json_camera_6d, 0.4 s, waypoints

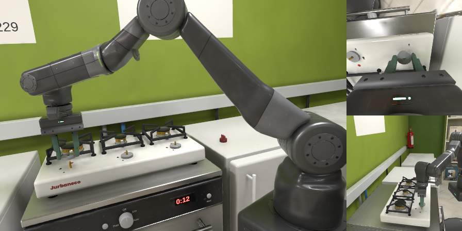R -322 117 690, 7 97 22, -93 14 -34, 40. Base. Camera 1215, -7 -97 -23
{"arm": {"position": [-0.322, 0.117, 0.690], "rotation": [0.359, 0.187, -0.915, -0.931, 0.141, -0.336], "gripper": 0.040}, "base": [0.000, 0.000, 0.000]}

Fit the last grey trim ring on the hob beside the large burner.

{"arm": {"position": [-0.320, 0.129, 0.694], "rotation": [0.359, 0.191, -0.914, -0.931, 0.136, -0.338], "gripper": 0.030}, "base": [0.000, 0.000, 0.000]}
